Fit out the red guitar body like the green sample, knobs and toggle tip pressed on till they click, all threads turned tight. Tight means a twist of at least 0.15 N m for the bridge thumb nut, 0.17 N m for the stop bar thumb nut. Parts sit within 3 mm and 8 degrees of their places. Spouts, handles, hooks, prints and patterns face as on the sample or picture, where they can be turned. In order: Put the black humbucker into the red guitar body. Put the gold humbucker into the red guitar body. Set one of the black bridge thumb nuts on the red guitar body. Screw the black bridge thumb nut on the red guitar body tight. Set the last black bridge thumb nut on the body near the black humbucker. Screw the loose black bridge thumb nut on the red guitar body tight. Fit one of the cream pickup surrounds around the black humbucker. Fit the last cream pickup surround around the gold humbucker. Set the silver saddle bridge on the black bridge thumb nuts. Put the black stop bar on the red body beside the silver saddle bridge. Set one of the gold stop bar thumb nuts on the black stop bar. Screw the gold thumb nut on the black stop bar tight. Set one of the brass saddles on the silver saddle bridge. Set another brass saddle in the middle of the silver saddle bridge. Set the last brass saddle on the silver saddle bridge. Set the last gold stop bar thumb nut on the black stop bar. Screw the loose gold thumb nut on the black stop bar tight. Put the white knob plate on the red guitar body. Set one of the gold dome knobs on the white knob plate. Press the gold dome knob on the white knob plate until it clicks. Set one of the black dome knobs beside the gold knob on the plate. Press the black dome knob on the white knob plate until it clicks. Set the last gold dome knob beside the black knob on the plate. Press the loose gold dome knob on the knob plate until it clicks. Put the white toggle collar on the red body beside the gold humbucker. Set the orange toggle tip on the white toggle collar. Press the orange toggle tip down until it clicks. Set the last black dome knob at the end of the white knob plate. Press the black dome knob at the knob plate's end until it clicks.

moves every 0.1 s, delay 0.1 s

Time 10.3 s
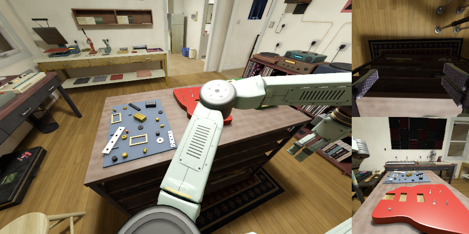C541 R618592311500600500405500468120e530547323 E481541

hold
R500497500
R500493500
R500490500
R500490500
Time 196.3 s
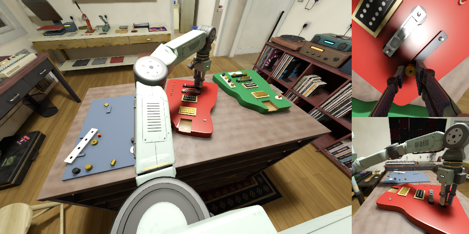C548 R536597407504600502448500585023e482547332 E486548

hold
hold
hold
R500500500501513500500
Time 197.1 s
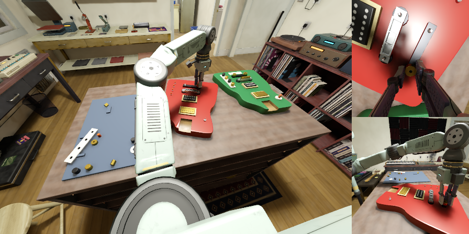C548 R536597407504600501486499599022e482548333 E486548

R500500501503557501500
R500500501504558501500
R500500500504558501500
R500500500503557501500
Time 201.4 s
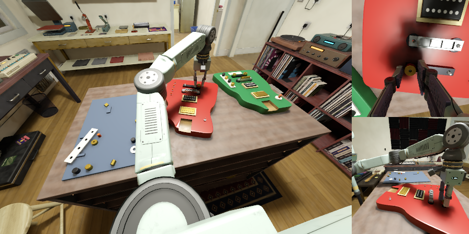C548 R536597407504600502400504499030e481556335 E486548

R500500500498443498500
R500500500498443498500
R500500500498442498500
R500500500498442499500
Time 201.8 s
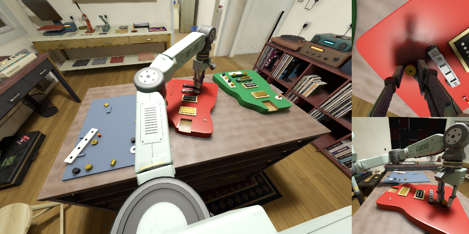C548 R536597407504600502433504426030e481555335 E486548

R500500500497442499500
R500500500497443498500
R500500500498442498500
R500500500498442499500
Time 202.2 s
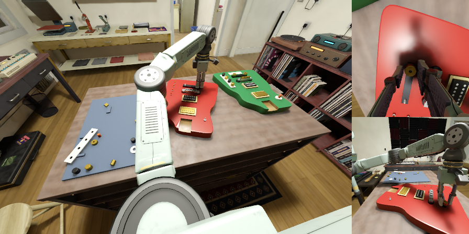C548 R536597407504600502509502400030e481554334 E486548

R500500500498443499500
R500500500498442499500
R500499500498442499500
R500500500498443498500
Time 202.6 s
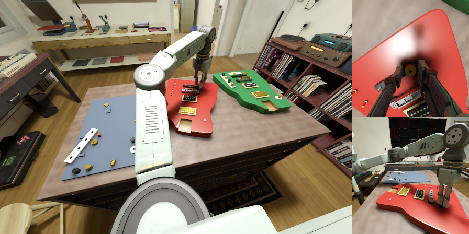C548 R536597407503600502579499439030e481553334 E486548

R500500500498443498500
R499500500498442499500
R500500500498444499500
R501500500498443499500
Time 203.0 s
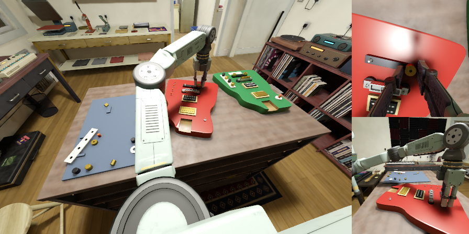C548 R536597407503600502599496516030e481551333 E486548

R500500500498442498500
R500500500498442498500
R500500500498443498500e500498500
R500500500497442499500
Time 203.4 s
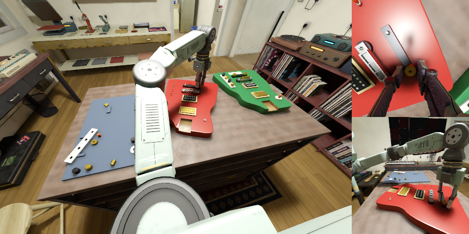C548 R536597407504600503555496583030e481549333 E486548

R500500500497443499500
R500499500498444499500
R500499500498443498500
R500500500498456499500
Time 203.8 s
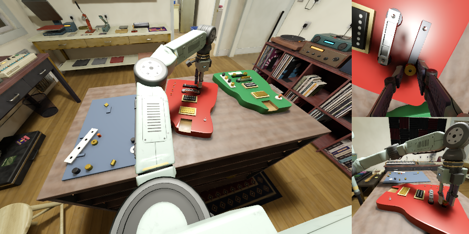C548 R536597407503600502477499597030e482547332 E486548

R500500500499476500500
hold
hold
R499500500500501499470
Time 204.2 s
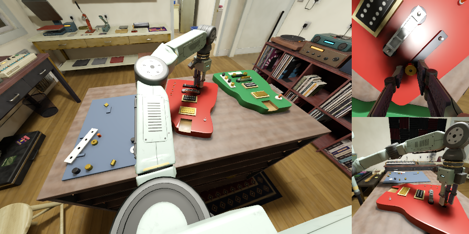C548 R536597407503600502448500585030e483546332 E486548

hold
R500500500500500500500
hold
R500500501
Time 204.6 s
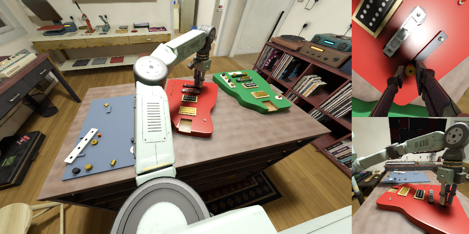C548 R536597407504600502448500585022e482546332 E486548

hold
R500500501501513500500
R500500501502535501500
R500500501503551501500
